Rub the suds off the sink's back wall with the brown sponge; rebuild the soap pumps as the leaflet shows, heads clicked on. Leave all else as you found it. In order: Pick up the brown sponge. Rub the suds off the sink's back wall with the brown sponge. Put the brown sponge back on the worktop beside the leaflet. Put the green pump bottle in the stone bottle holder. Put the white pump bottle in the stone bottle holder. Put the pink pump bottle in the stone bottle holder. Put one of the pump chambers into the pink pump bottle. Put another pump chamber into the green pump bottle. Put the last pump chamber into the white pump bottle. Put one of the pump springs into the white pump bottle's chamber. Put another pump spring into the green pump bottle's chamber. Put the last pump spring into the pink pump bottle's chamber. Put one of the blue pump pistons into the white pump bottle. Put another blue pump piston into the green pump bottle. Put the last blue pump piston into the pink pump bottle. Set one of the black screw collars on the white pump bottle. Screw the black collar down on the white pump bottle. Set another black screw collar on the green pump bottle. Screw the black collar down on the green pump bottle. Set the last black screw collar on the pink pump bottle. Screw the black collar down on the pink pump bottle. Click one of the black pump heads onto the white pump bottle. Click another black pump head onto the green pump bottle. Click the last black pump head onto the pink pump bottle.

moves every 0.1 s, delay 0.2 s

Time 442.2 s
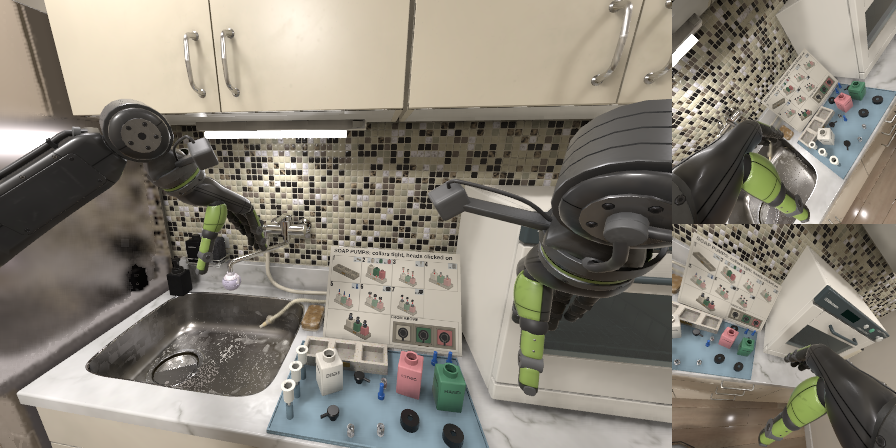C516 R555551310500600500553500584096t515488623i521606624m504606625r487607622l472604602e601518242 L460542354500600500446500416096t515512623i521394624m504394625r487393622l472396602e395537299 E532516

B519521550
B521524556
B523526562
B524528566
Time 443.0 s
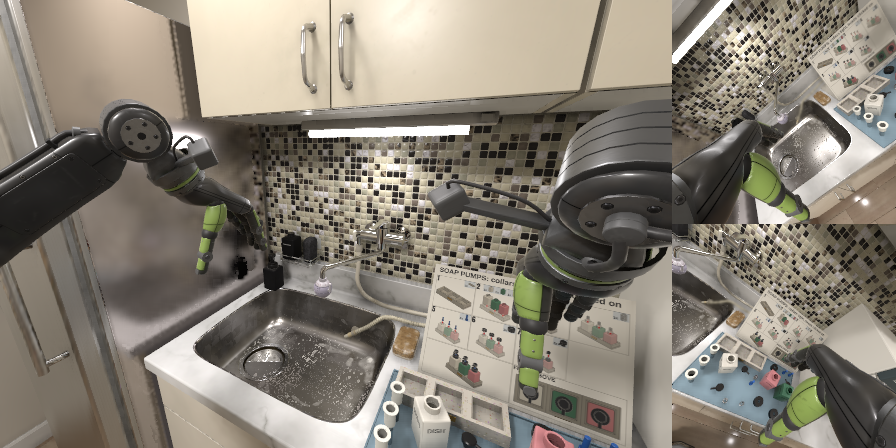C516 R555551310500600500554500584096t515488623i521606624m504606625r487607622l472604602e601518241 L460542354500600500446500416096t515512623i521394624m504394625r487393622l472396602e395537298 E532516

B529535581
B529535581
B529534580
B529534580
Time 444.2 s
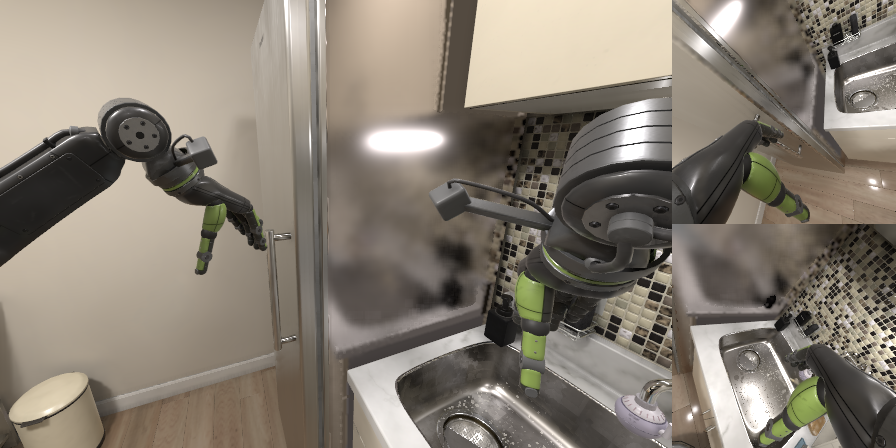C516 R555551310500600500553500584096t515488623i521606624m504606625r487607622l472604602e602518240 L460542354500600500446500416096t515512623i521394624m504394625r487393622l472396602e396537298 E532516

B514515536
B511512528
B508509521
B505505513
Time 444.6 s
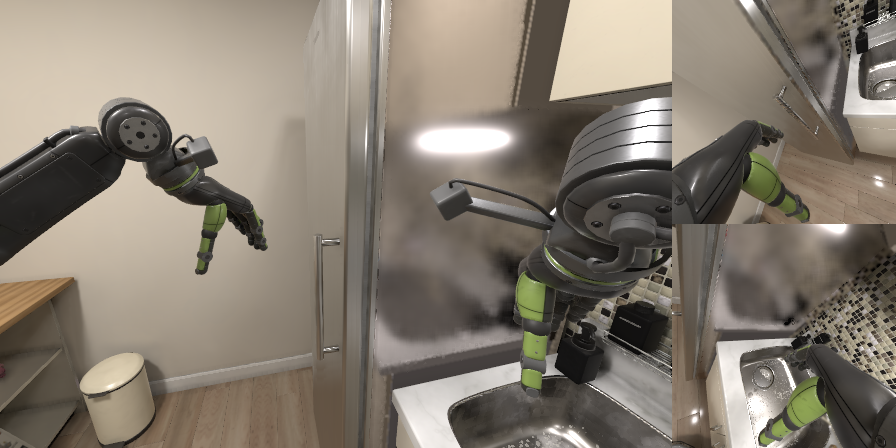C516 R556551310500600500554500584096t515488623i521606624m504606625r487607622l472604602e602518240 L461542354500600500446500416096t515512623i521394624m504394625r487393622l472396602e396537298 E532516

hold
hold
hold
hold
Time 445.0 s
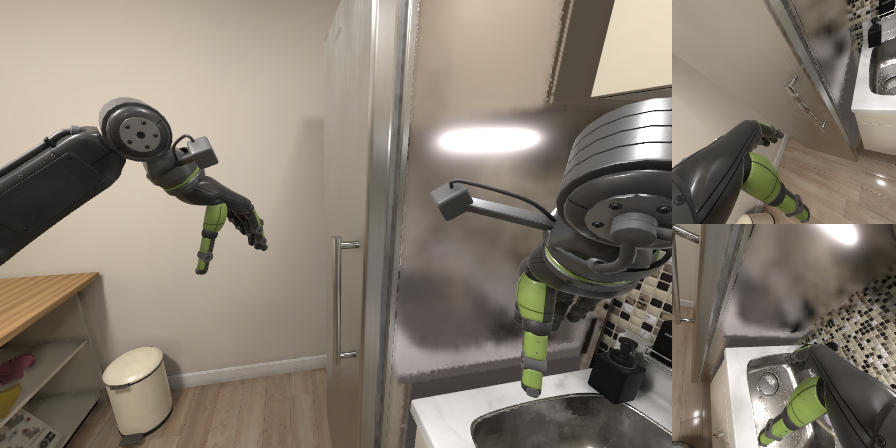C516 R556551310500600500554500584096t515488623i521606624m504606625r487607622l472604602e602518240 L461542354500600500446500416096t515512623i521394624m504394625r487393622l472396602e396537298 E532516

hold
E498501
E484507
L501498497 E456518
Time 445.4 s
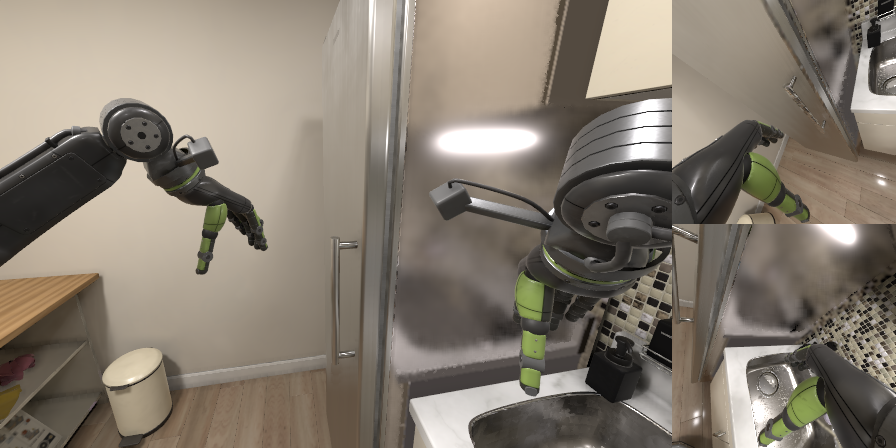C516 R555551310500600500553500585096t515488623i521606624m504606625r487607622l472604602e602518241 L460543354500600500446500416096t515512623i521394624m504394625r487393622l472396602e396537298 E532516

E423532
E392544
E370553
E361557
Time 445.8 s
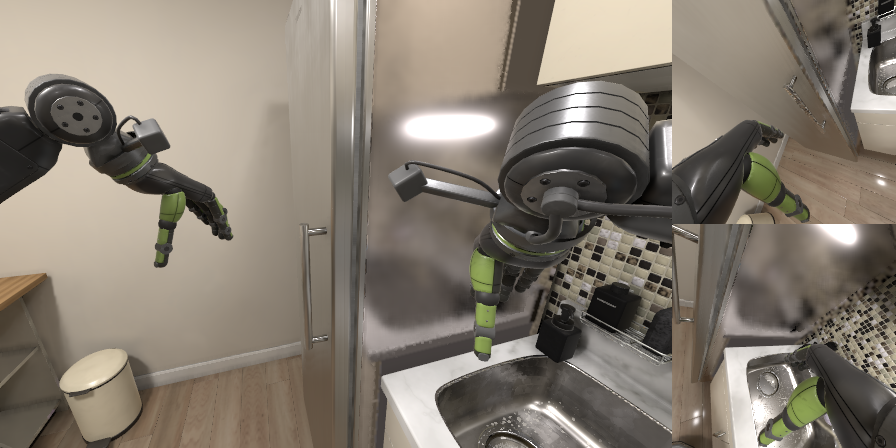C521 R536549320500600500534500594096t515488623i521606624m504606625r487607622l472604602e596516262 L434540342500600500465500406096t515512623i521394624m504394625r487393622l472396602e383534274 E520521

E365556
E382549
E411537
E447522
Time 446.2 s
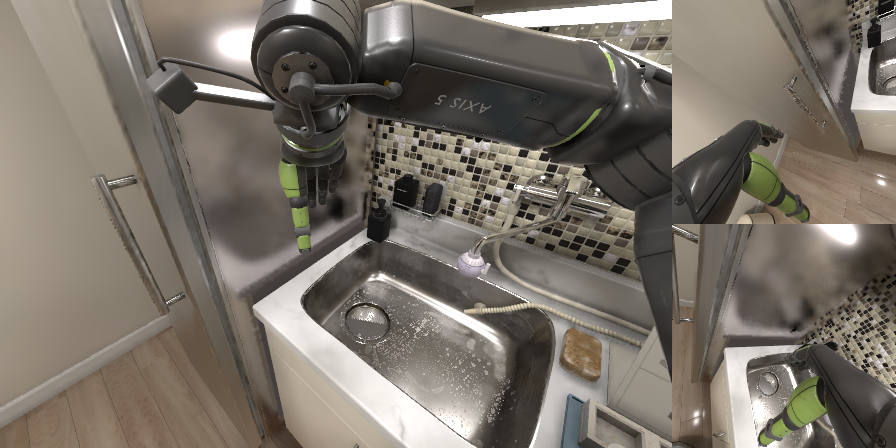C536 R471542323500600500470500595096t515488623i521606624m504606625r487607622l472604602e554510314 L376534279500600500530500404096t515512623i521394624m504394625r487393622l472396602e377528193 E483537

hold
hold
hold
hold
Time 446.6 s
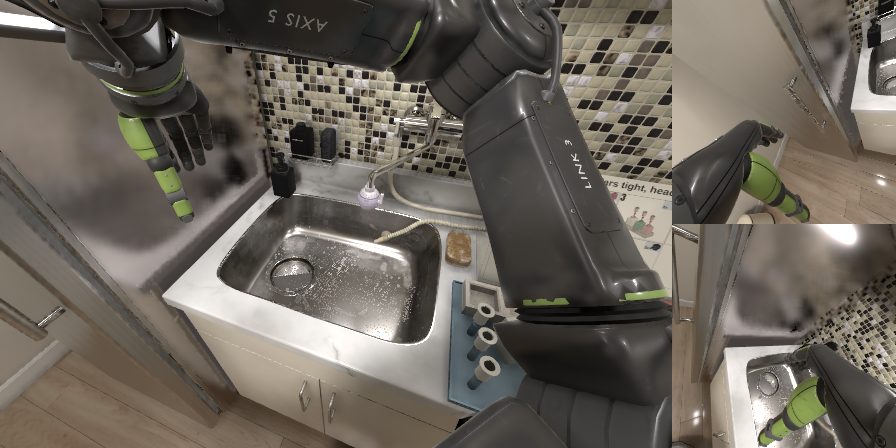C541 R454540316500600500453500588096t515488623i521606624m504606625r487607622l472604602e537508323 L369532256500600500546500411096t515512623i521394624m504394625r487393622l472396602e386526172 E472541

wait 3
Rr500499500
Ri501500500m501500500r500480501l501492504
Ri502500500m502500500r501448487l503463506
Ri502500500r502438457l507439486
Rr502459447l506447460
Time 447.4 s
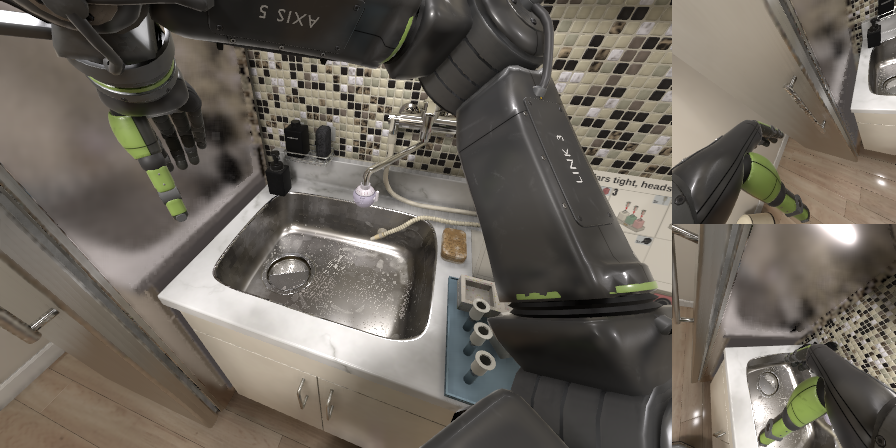C541 R454540316500600500453500588096t515488623i522605624m505606625r487593623l472599605e537508323 L369532255500600500547500412096t515512623i521394624m504394625r487393622l472396602e386526172 E472541

Rl504474456
Rr501499488l500497474
Rr500500498l500500492
Rr500500498l501500498
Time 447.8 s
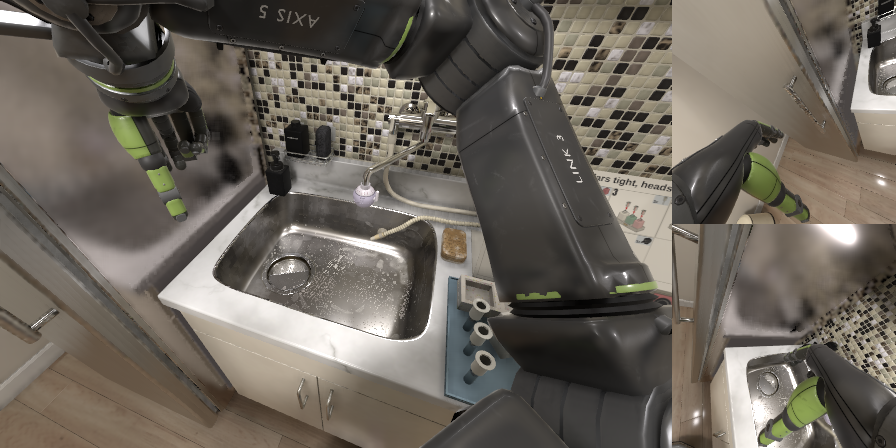C541 R454540316500600500453500588096t515488623i523606624m506606625r490540569l478538565e537508323 L369532255500600500547500412096t515512623i521394624m504394625r487393622l472396602e386526172 E472541

R502499499499500501500r500500496l501500496
R502501497497500501500r500500498l500501497
R502504495494500502500r500500498l500500498e504502502
R502505492490500504500l500500499e508503503
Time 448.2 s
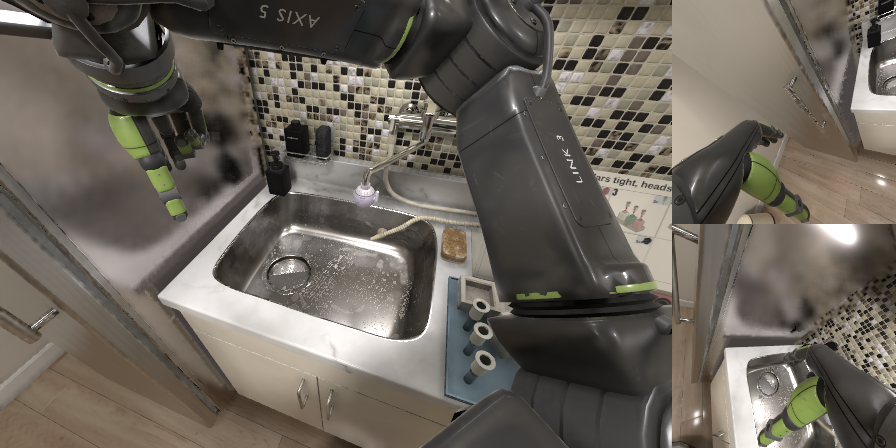C541 R454541316499600498453501588096t515488623i523606624m506606625r490540567l479539560e537508323 L369532255500600500547500412096t515512623i521394624m504394625r487393622l472396602e386526172 E472541

R503506489487500506500e511505505
R503507486483500507500e513507506
R504506483480500508500e516508507
R504504480476502509500e518510507
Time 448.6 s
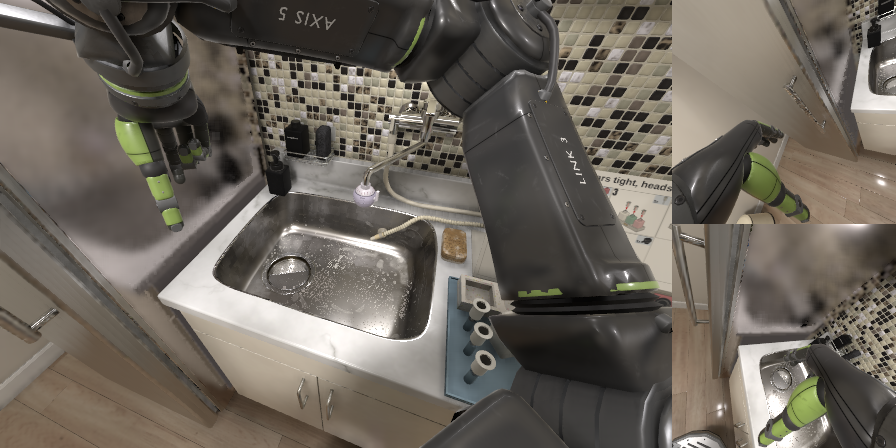C541 R454544310491597478452515586096t515488623i523606624m506606625r490540566l479539560e542510325 L369532255500600500547500412096t515512623i521394624m504394625r487393622l472396602e386526172 E472541

R504501477472503510500e520511507
R505496475469505511500e523513507
R506489475466507512500e526515507
R507483476462508512500e528517506
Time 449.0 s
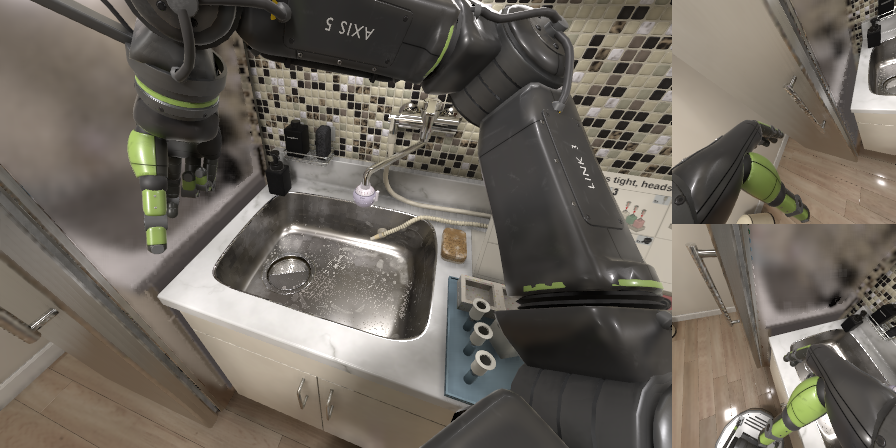C541 R455544301478582447452538579096t515488623i523606624m506606625r490540566l479539560e551515328 L369532255500600500547500412096t515512623i521394624m504394625r487393622l472396602e386526172 E472541

R508476480459510512500e530518505
R509469487455513511500e532519503
R510462495453515511500e534520501
R511459506450517510500e535522499
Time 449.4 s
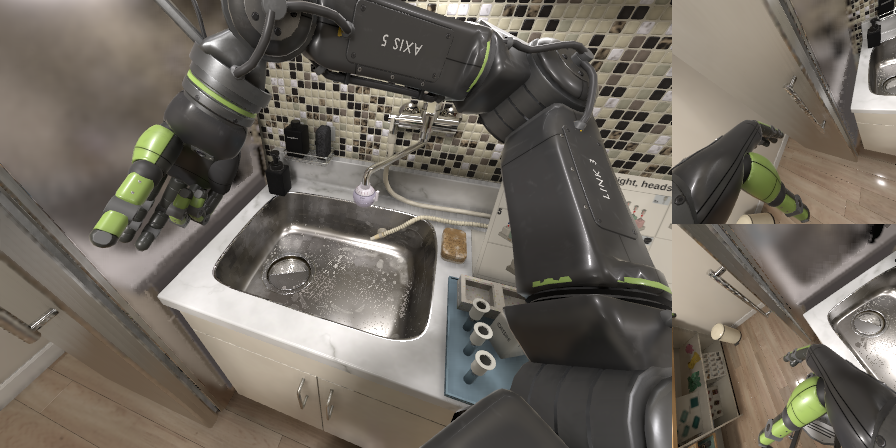C541 R456532289454526415452573548096t515488623i523606624m506606625r490540566l479539560e565523330 L369532255500600500547500412096t515512623i521394624m504394625r487393622l472396602e386526171 E472541

R513457518448519509500e535522496
R516460532446520508500e535523493
R519466544445521508500e536522490
R523475555444522507500e535521487
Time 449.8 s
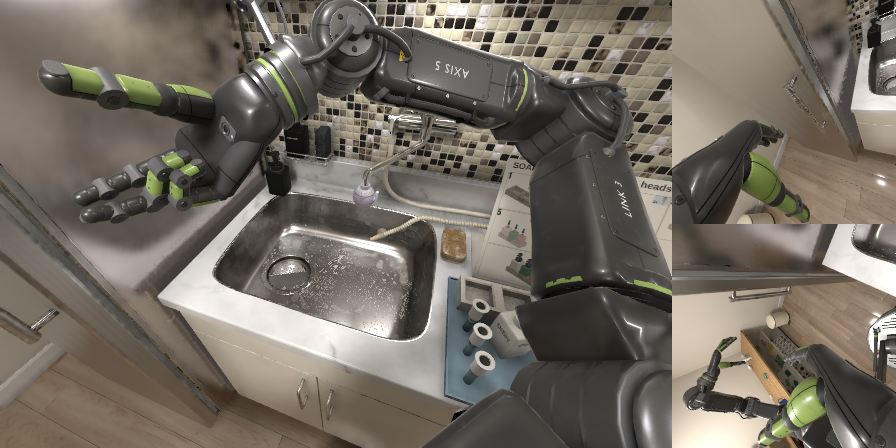C541 R460511298433457440447585498096t515488623i523606624m506606625r490540566l479539560e580532328 L369532255500600500547500412096t515512623i521394624m504394625r487393622l472396602e385527171 E472541

R528488564443523505500e536521484
R533502569443523504500e535520481
R538516568443523504500
R542533564444524503500
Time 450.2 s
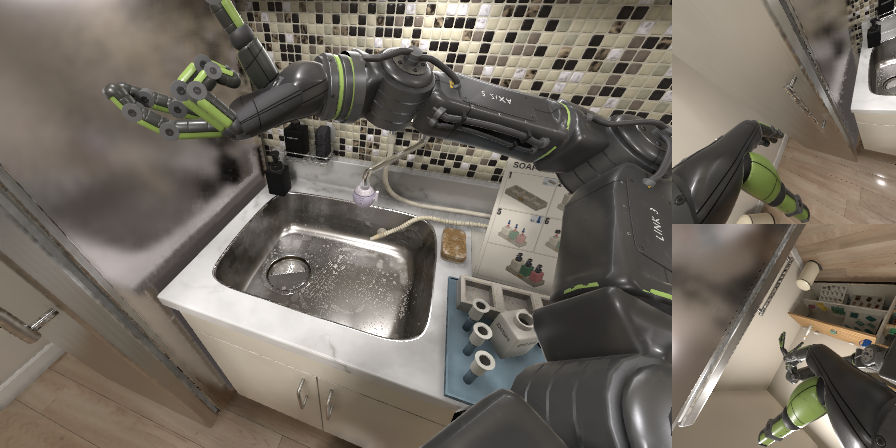C541 R470504324429430508434563458096t515488623i523606624m506606625r490540566l479539560e596541321 L369532255500600500547500412096t515512623i521394624m504394625r487393622l472396602e385527171 E472541

R547545557445524503500
R550556548446524502500
R553563536448524502500
R556566524450523502500
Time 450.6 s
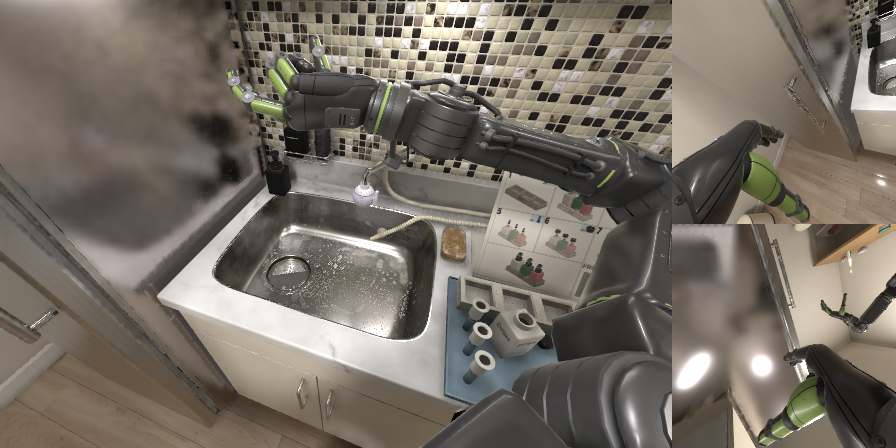C541 R492525357452476584412512454096t515488623i523606624m506606625r490540566l479539560e609547309 L369532255500600500547500412096t515512623i521394624m504394625r487393622l472396602e385526172 E472541

R557567513452523503500
R557564502455524503500
R556559493457524504500e517504468
R553552488460524505500e515500467 Le500500500
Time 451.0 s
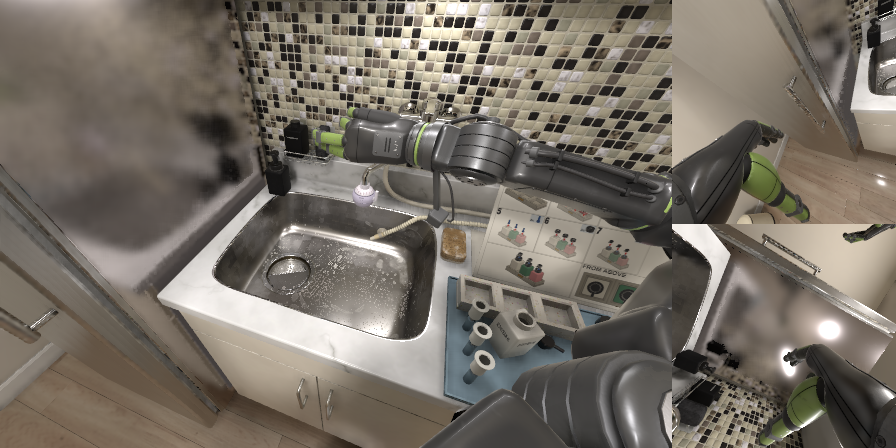C541 R515554364481534592402486485096t515488623i523606624m506606625r490540566l479539560e619552295 L369532255500600500547500412096t515512623i521394624m504394625r487393622l472396602e385526172 E472541

R549544484465522505500e513499469
R544536482470521505500
R538525483475519505500
R531521484479517505500
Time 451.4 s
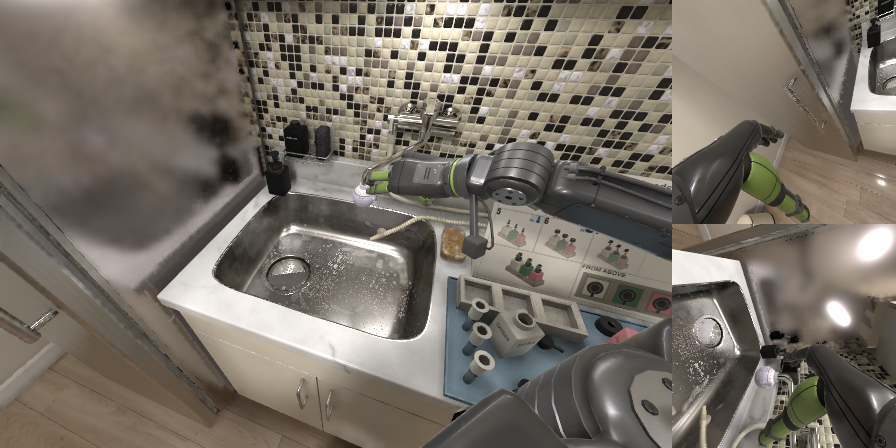C541 R542580356505582556407483533096t515488623i523606624m506606625r490540566l479539560e625552281 L369532255500600500547500412096t515512623i521394624m504394625r487393622l472396602e385526172 E472541

R525516486483514504500
R519511488486511503500
R514507491490509503500
R509504495494506502500
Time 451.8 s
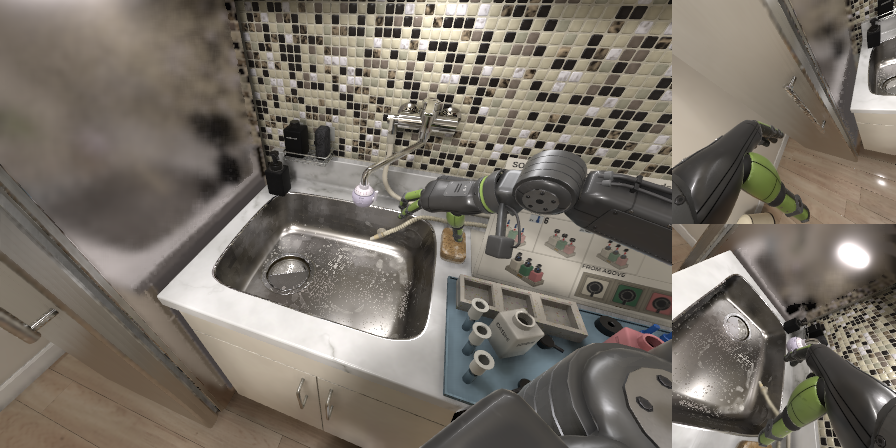C541 R552588349508594533417488555096t515488623i523606624m506606625r490540566l479539560e627552272 L369532255500600500547500412096t515512623i521394624m504394625r487393622l472396602e385526172 E472541

R504502498
hold
R499499500
R499499500
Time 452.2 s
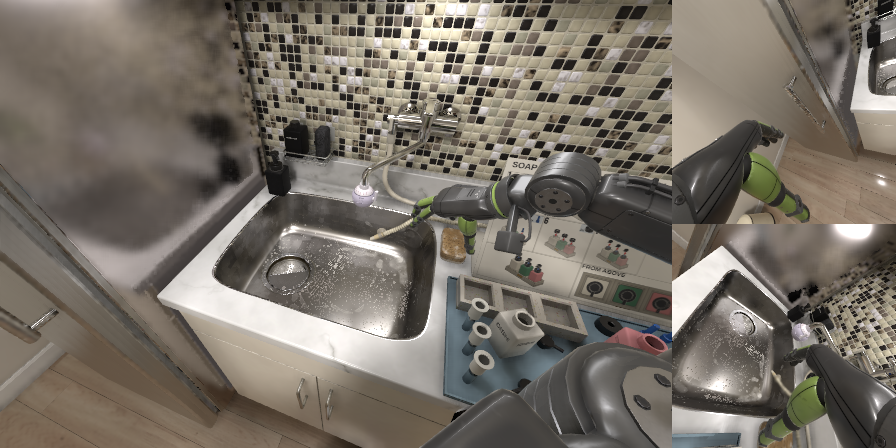C541 R556589347508597525422491562096t515488623i523606624m506606625r490540566l479539560e627551270 L369532255500600500547500412096t515512623i521394624m504394625r487393622l472396602e385526172 E472541

hold
R502499503500500499500t500505501i500492501m500495500
R505499509501500498500
R510501518502499497500t500506501m500495500
